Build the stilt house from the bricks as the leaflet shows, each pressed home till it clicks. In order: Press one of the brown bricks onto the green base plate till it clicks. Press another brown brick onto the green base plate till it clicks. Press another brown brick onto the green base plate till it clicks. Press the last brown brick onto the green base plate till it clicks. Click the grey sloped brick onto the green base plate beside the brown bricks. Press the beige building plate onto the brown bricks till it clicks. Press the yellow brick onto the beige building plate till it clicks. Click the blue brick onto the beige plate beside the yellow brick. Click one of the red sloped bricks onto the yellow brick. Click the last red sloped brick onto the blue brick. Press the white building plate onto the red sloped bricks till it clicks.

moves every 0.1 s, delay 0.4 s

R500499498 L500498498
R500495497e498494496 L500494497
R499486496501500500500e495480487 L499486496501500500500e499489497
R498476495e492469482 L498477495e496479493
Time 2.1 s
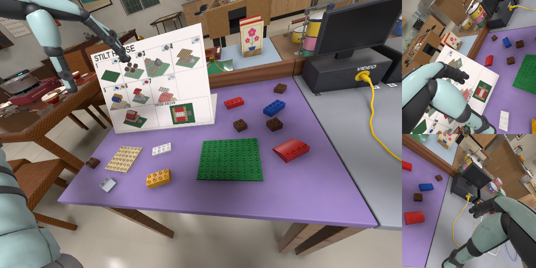C544 R543514277500600500554500584080t513490603i518589604m503590605e588492216 L455512309500600500445500416081t513510603i518411604m503410605e388519288 E536525

R498471495501500499500e490465483 L498471494501500499500e496472492
R499473497e491468486 L499472495e497471492
R501479499e494474490 L501478499e496473492
R502482501e495476492 L502481501e495474491
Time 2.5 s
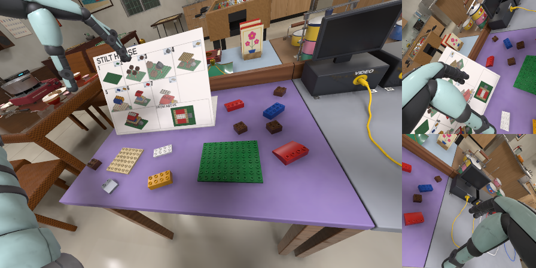C543 R544514278500600501555499584080t513490603i518589604m503590605e587489212 L456512311500600501445501416081t513510603i518411604m503410605e389519289 E536525

R502483501e495476493 L502482500e495474491
R502482500e495476493 L501481499e495474491
R501484500500500501500e496477494 L501483500500500500500e495474492
R502490501e497481496 L502489501e494476492
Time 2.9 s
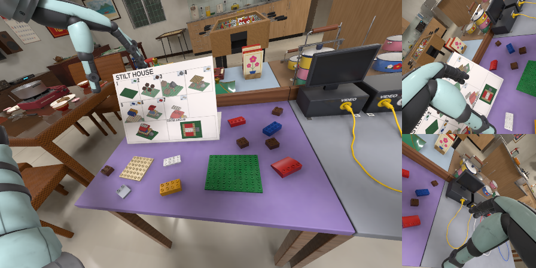C540 R549517284501600501556499583080t513490603i518589604m503590605e588490213 L462516318501600501444501417081t513510603i518411604m503410605e392521294 E536525

R503498501e499491499 L502497501499500501500
hold
hold
R500497499500500500500 L501497499
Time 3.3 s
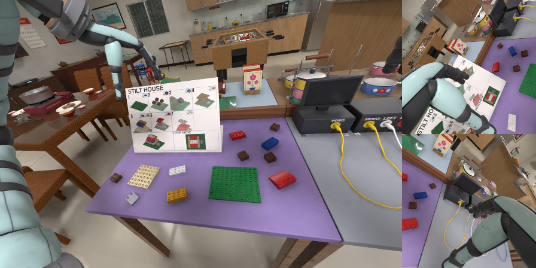C537 R554524291500600500557500582080t513490603i518589604m503590605e589492215 L467523325501600501443501418081t513510603i518411604m503410605e395523297 E536525

hold
R499497497 B500501502
B503509509
B507521522
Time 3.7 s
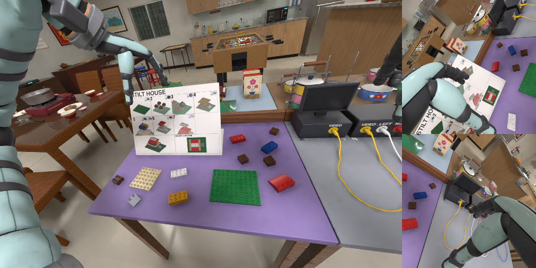C537 R554526291500600500557500582080t513490603i518589604m503590605e589493215 L467524326500600499443499418081t513510603i518411604m503410605e394523297 E536525

B510533536
B513543547
L493500504500500499500 B515552556
B516557561
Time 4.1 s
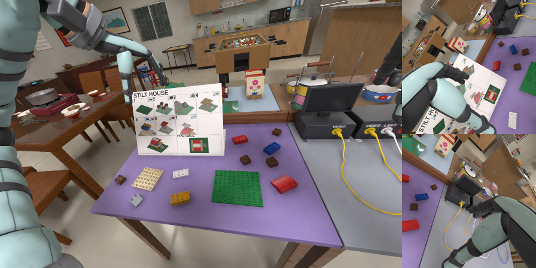C537 R554525292499600501557500582080t513490603i518589604m503590605e588493218 L467523326499600501443500418081t513510603i518411604m503410605e393523300 E536525

B516559564
B516558563
B515554559
L501498497 B513547551
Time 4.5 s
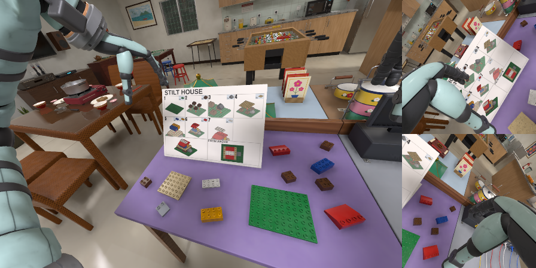C537 R554526291500600500557500582080t513490603i518589604m503590605e589493215 L467524326500600500443500418081t513510603i518411604m503410605e394523297 E536525

B511538541
B508526528
B504513514
hold
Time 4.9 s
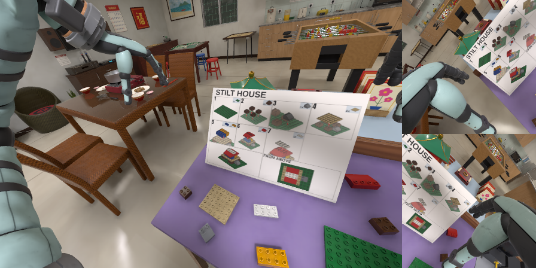C538 R554525291500600500557500582080t513490603i518589604m503590605e592492210 L468524325500600500443500418081t513510603i518411604m503410605e398523296 E536525

hold
hold
hold
hold
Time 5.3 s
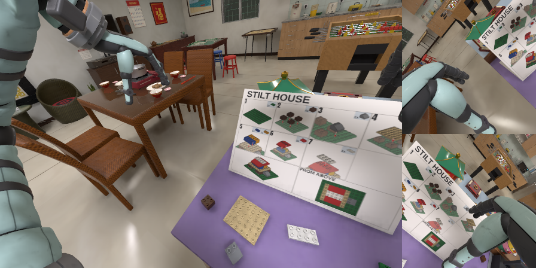C537 R555525290500600500557500582080t513490603i518589604m503590605e591493213 L468524325500600500443500418081t513510603i518411604m503410605e396523297 E536525

hold
hold
hold
hold
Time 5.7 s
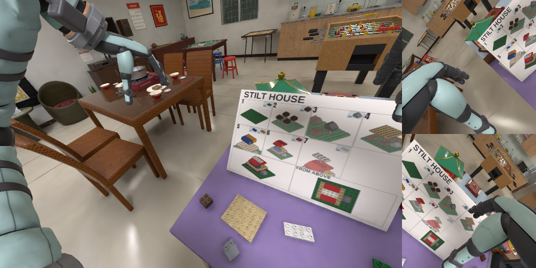C537 R554525291500600500557500582080t513490603i518589604m503590605e589493215 L467524326500600500443500418081t513510603i518411604m503410605e395523297 E536525

hold
E491501
E468503
E435505
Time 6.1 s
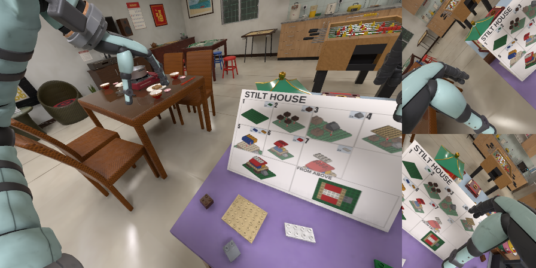C537 R554525291500600500557500582080t513490603i518589604m503590605e589493215 L468524326500600500443500418081t513510603i518411604m503410605e394523298 E536525

E403507
E378509
E365511
E366511
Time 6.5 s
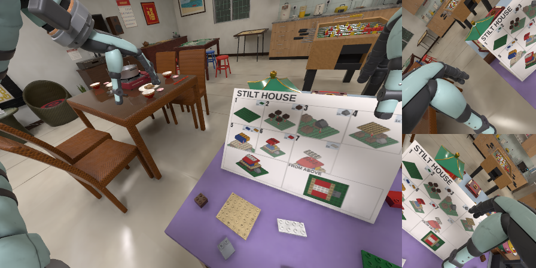C539 R546525297500600500547500588080t513490603i518589604m503590605e590492225 L456523322500600500453500412081t513510603i518411604m503410605e387523285 E529525

E382509
E410507
E446504
hold
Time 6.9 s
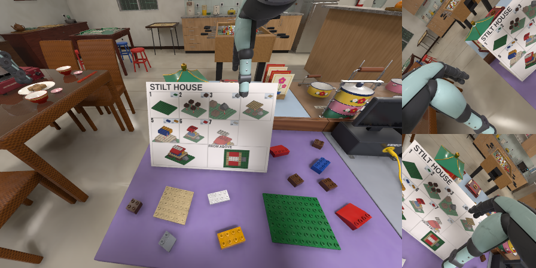C544 R503523311500600500496500600080t513490603i518589604m503590605e577490272 L413521287500600500504500400081t513510603i518411604m503410605e372521220 E497528

hold
hold
hold
hold
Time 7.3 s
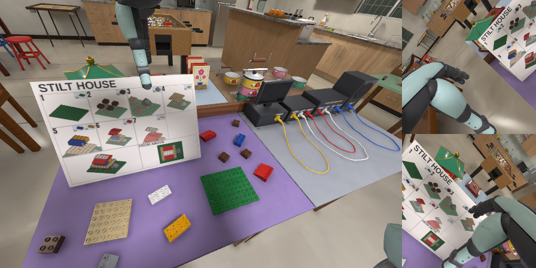C544 R478523309500600500467500594080t513490603i518589604m503590605e560490293 L399521259500600500533500406081t513510603i518411604m503410605e379521183 E480529

hold
R510494504500503500500t500502501i500498501m500497500
R520490509500506500500t500508501i500492501m500492500
R531491515500510500500t500511501i500489501m500488500
R539494520500514500500t500512500i500489500m500488500
R542497522500516500500t500506501i500498500m500499500
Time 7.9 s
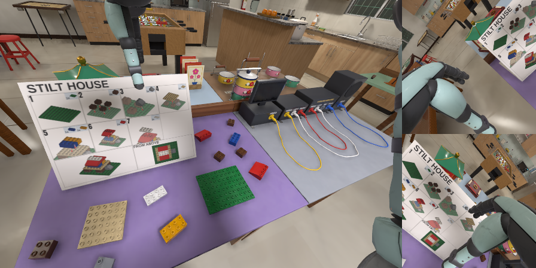C544 R477523309500600500466500594080t513490603i518589604m503590605e561490293 L399521258500600500534500406081t513510603i518411604m503410605e380521182 E479529

R542498522500517500500t500501500i500499500m500499500
R541498521501518500500t500504500i500498500m500499500
R541499521501518499500t500514499i500491500m500494499
R541499521500518499500t500500499i500499500m500498500
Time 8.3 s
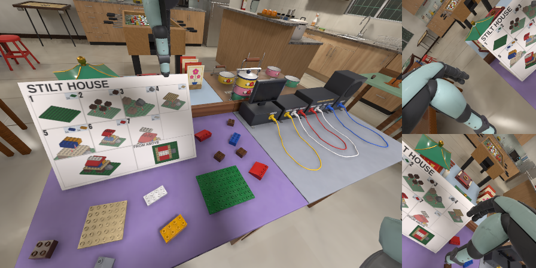C544 R491520316500600500483500599062t513502604i518577605m503577605e571490291 L399521258500600500534500406081t513510603i518411604m503410605e380521182 E479529

R540501521500518500500t500503500i500497500m500497500
R536512519500517500500t500494500i500502500m500500501
R530524515500516499500
R522534511500516499500
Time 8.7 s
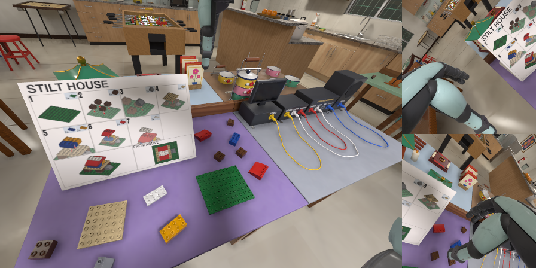C544 R509520326500600500509500600052t513509605i518573606m503575605e581491289 L399521258500600500534500406081t513510603i518411604m503410605e380521182 E479529

R516541508500515499500
R511544505501514500500
R509546503501513500500
R507547502500511500500
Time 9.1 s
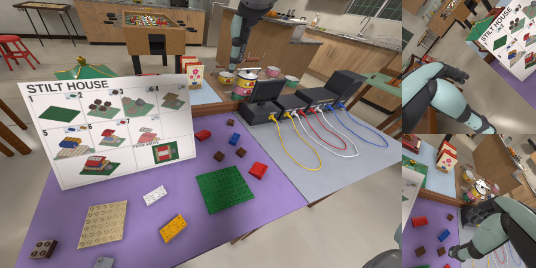C544 R523528334500600500534501594056t513505605i518574606m503575606e586496290 L399521258500600500534500406081t513510603i518411604m503410605e379521182 E479529

R506548502500510500500
R505549502500508500500
R504549501500507500500
R503549500500505500500
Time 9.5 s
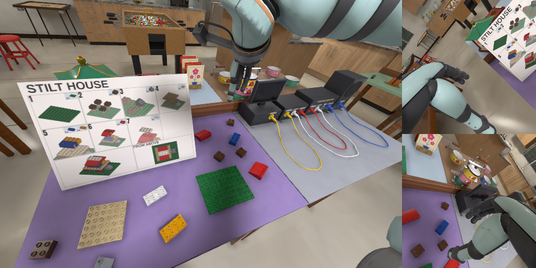C544 R527548336500600500553500585057t513504604i518574606m503575606e587502295 L399521258500600500534500406081t513510603i518411604m503410605e380521182 E479529

R503550500500504500500
R503550500
R502548499500502501500
R501541499
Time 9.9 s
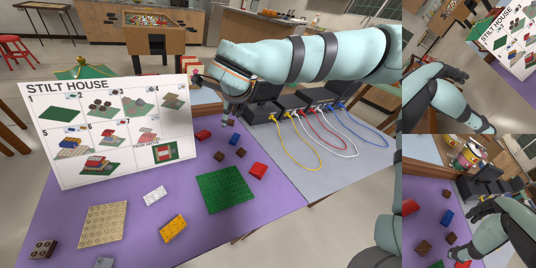C544 R529571337500600500563499578057t513504604i518574606m503575606e585511302 L399521258500600500534500406081t513510603i518411604m503410605e380521181 E479529

R501532499
R501522499
R501514499
hold
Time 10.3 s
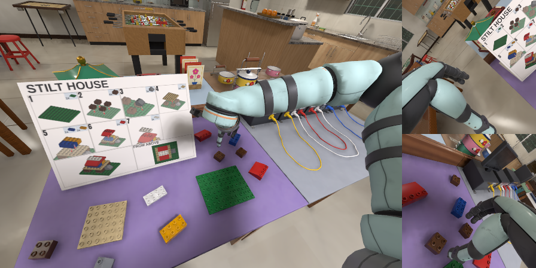C544 R530593337500600500566500575057t513504604i518574606m503575606e581521308 L399521258500600500534500406081t513510603i518411604m503410605e380521181 E479529

R501500499
hold
hold
hold
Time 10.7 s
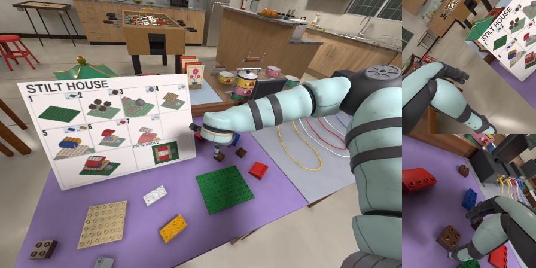C544 R530602337500600500566500575057t513504604i518574606m503575606e580525310 L399521257500600500534500406081t513510603i518411604m503410605e380521181 E479529

hold
R501497500
hold
R501498499
R501498499
hold
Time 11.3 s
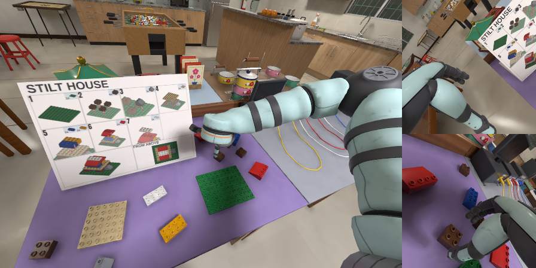C544 R530602337500600500566500575057t513504604i518574606m503575606e580525309 L399521258500600500534500406081t513510603i518411604m503410605e380521181 E479529

hold
R500508499t500506500i500495500m500494500
R499517499t500512500i500490500m500489500
R499518499t500512500i500489500m500488500
R500514499t500511500i500489500m500487500
R501508499t500510500i500487500m500487500
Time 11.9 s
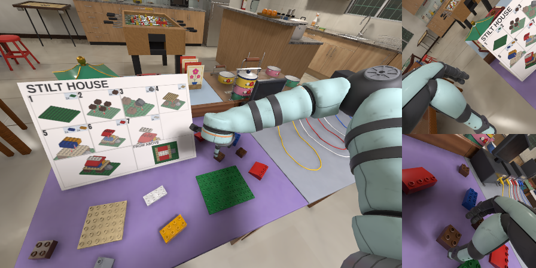C544 R530602337500600500566500575057t513504604i518574606m503575606e580525310 L399521258500600500534500406081t513510603i518411604m503410605e380521181 E479529

R501503499t500510500i500494500m500494499
R501501499499500500500t500499500i500498500m500498499
Rt501509498i500494498m500496498
Rt501518495i499487496m500492497
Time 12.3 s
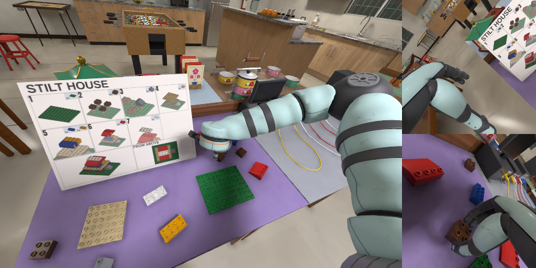C544 R529610337500600500566500575031t513517605i518561606m503560606e578529311 L399521258500600500534500406081t513510603i518411604m503410605e380521181 E479529

Rt502525492i499484495m500490497
R500497499
R501488498500502500500t502525492i500483495m501490497
R502478496500505500500
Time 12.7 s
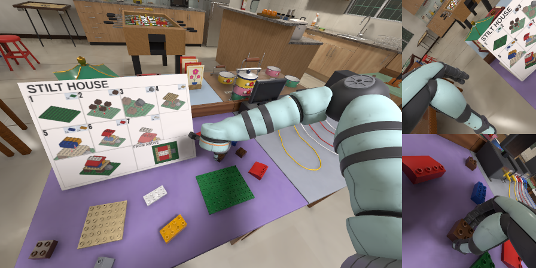C544 R529610337500600500566500575027t513518605i518558606m503558605e578529312 L399521258500600500534500406081t513510603i518411604m503410605e380521182 E479529

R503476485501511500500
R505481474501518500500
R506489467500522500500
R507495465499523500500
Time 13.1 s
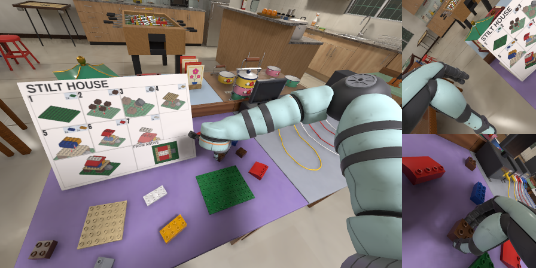C544 R530607337500600499568500574026t513519605i518557606m504558606e579527311 L399521258500600500534500406081t513510603i518411604m503410605e380521181 E479529

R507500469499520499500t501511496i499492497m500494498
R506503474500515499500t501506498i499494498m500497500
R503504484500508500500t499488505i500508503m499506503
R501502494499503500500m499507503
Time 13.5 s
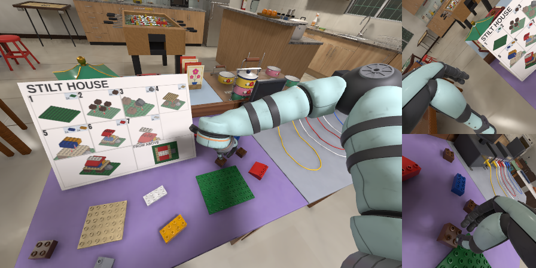C544 R531601326499600501585500553000t514537600i518545602m504549603e577524310 L399521258500600500534500406081t513510603i518411604m503410605e380521182 E479529

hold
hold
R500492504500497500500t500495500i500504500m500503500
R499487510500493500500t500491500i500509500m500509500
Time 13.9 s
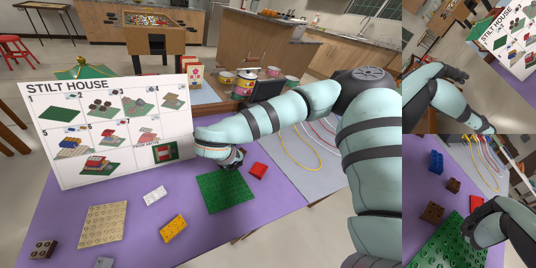C544 R533602317500600500593500537002t513534602i517548604m504549604e576526311 L399521258500600500534500406081t513510603i518411604m503410605e380521181 E479529

R497490519500488500500t500486500i500514500m500514500
R496496527500484500500t500483500i500517500m500516500
R497501526501485501500t500485500i500514500m500514500
R498502520501488501500i500509500
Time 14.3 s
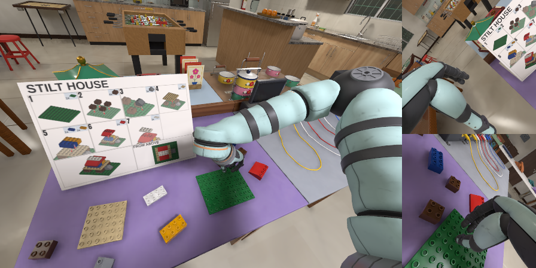C544 R533600318500600500592500539016t512525604i518554605m503554605e577524310 L399521258500600500534500406081t513510603i518411604m503410605e380521181 E479529

R499502511500493500500
R500501503
R500500500
R501500500501499500500
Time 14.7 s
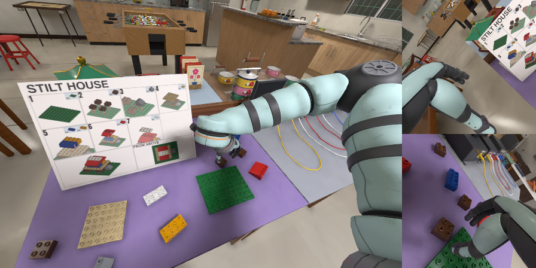C544 R531600330500600500581500559054t512506604i518573605m503573605e578523310 L399521258500600500534500406081t513510603i518411604m503410605e380521181 E479529

R501501500
R501501500
hold
R501500500500499501500
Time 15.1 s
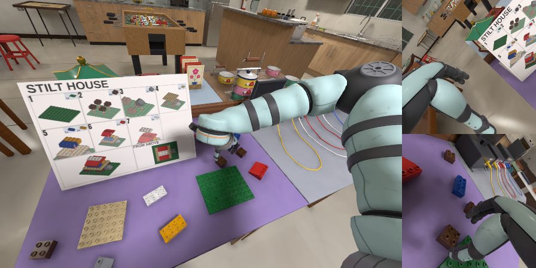C544 R530600331500600500579500561057t512504604i518574605m503574605e578523310 L399521258500600500534500406081t513510603i518411604m503410605e380521181 E479529

R500501500
hold
R501500499
hold
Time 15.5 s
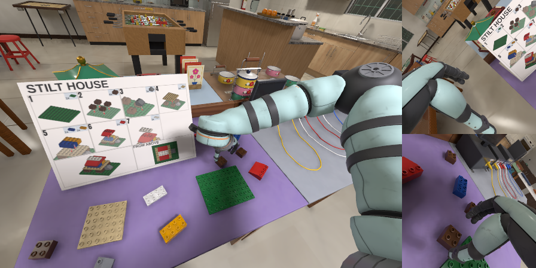C544 R531601331500600500578500562057t512504604i518574605m503574605e578524310 L399521258500600500534500406081t513510603i518411604m503410605e380521181 E479529

hold
hold
R501507499t500507500i500495500m500494500
R501516499500500499500t500512500i500489500m500489500
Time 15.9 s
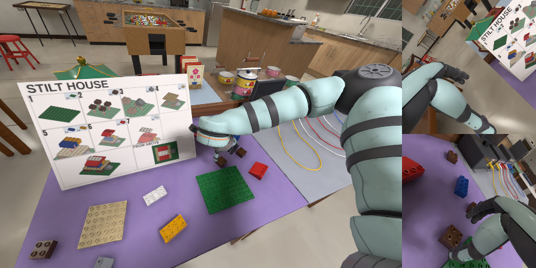C544 R530602331500600500578500562057t512504604i518574605m503574605e578524310 L399521258500600500534500406081t513510603i518411604m503410605e380521181 E479529

R500517500t500513500i500488500m500488500
R500513500t500511500i500488500m500488500
R501508499t500510500i500488500m500488500
R501503499t500509500i500494500m500495500
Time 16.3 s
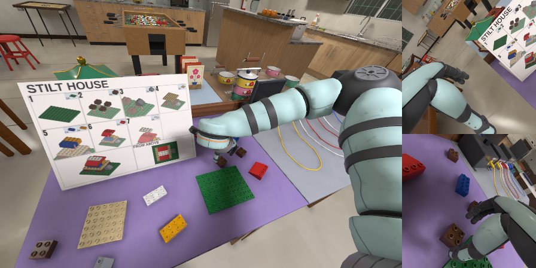C544 R531606331500600500578500562047t512510604i518570605m503569605e577526311 L399521258500600500534500406081t513510603i518411604m503410605e380521182 E479529

Rt501502499i500497499m500499499
R501501499t501511497i500492497m501497498
Rt502520493i499486495m501493497
Rt502523493i499485496m500492498
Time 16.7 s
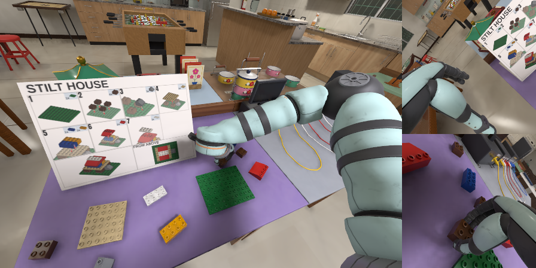C544 R530610331501600500578499562028t512518605i518559606m503559606e575529312 L399521258500600500534500406081t513510603i518411604m503410605e380521181 E479529

R501497499t502523493i499484496m500491498
R501487498500502500500
R501477495500505501500i500484495
R503477482500512501500m500492497
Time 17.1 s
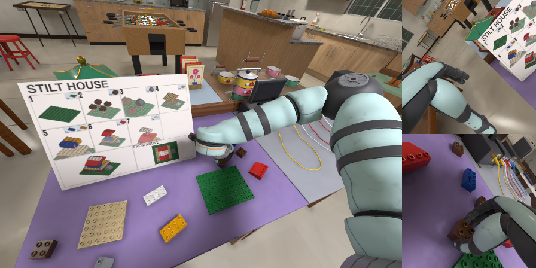C544 R530610331501600500578500562026t513520604i517558605m504559605e576529312 L399521258500600500534500406081t513510603i518411604m503410605e380521182 E479529

R505483470500518500500
R506492469500517499500
R505500473500514500500
R504506482499510500500
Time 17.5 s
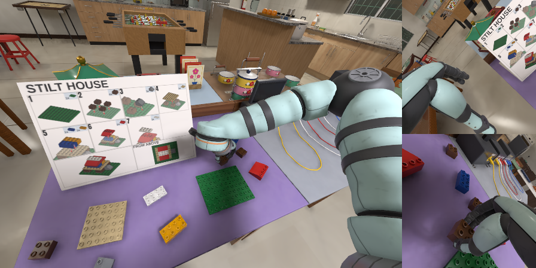C544 R531603328499600500584500555026t512519604i518557605m503558605e577525311 L399521257500600500534500406081t513510603i518411604m503410605e380521181 E479529

R502508491499505500500
R501504496500502500500
R501500498
R501499499
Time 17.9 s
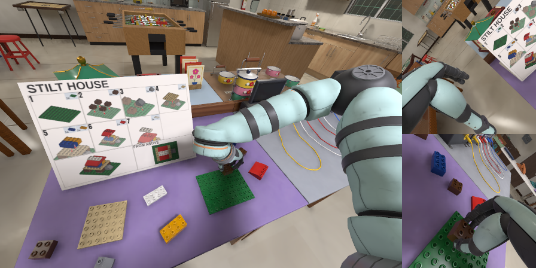C544 R533603317500600500593500536026t512519604i518557605m503558605e576526311 L399521258500600500534500406081t513510603i518411604m503410605e380521182 E479529

hold
hold
hold
R500505500499500500500
R500510500
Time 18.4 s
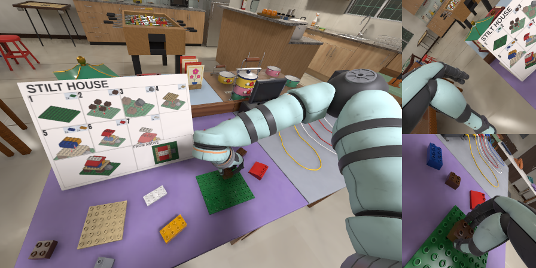C544 R533604316500600500594500534026t512519604i518557605m503558605e575527312 L399521258500600500534500406081t513510603i518411604m503410605e380521181 E479529

R501508501
R502503501
R501500500
R499500500
R499500499
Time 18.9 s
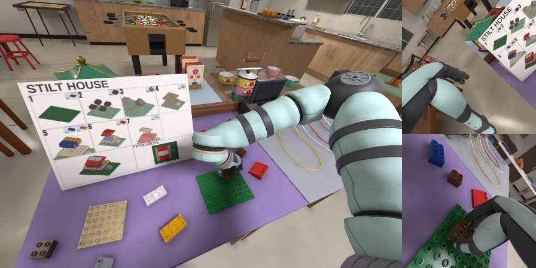C544 R533607316500600499594500534026t512519604i518557605m503558605e574529313 L399521258500600500534500406081t513510603i518411604m503410605e380521181 E479529

R499501498
R501501497
R503500497
R503500499
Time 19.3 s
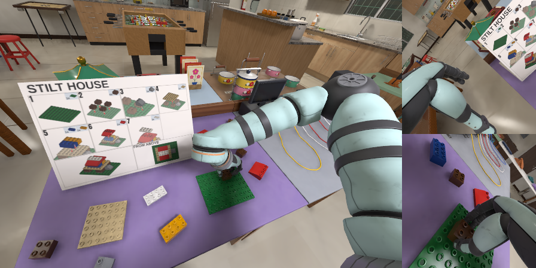C544 R532608317500600499594500534026t512519604i518557605m503558605e574530313 L399521258500600500534500406081t513510603i518411604m503410605e380521182 E479529

R503501501
R502502500
R500504500
R500505500
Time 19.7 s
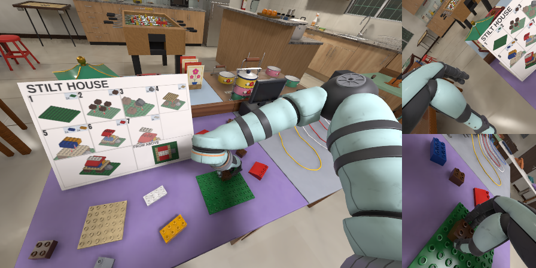C544 R533608316500600499594500534026t513519604i518557605m503558605e575530313 L399521258500600500534500406081t513510603i518411604m503410605e380521181 E479529

R501506499
R501506499
R501507500
hold
